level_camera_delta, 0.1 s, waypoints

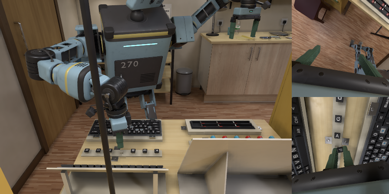R -104 464 552, 0 100 0, -28 0 96, 16. L 457 175 969, 0 100 0, -96 0 -27, 110. Base. Camera 1357, -1 46 89, 100 2 0

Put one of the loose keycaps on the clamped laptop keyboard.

R487493521500443500497 L500500500 B500500500
